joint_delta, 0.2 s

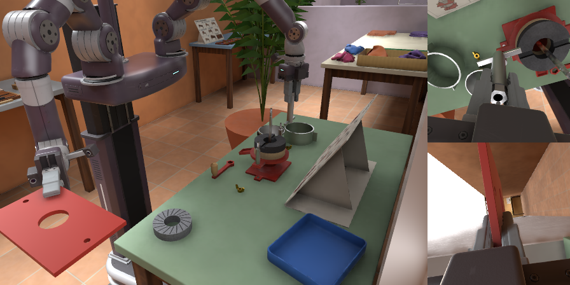R joints 77 31 76 72 -39 -90 90, 297 -584 279, 79 -61 0, 0 -1 -100, 12. L joints 1 49 9 77 0 45 -39, 549 197 254, -1 0 -100, -61 -79 1, 21. Torso joints 849. Base. Camera 804 -874 622, -43 79 -44, 89 46 -4

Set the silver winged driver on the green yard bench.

R500505501495501490499488 L535581498432497486466479 B500500500
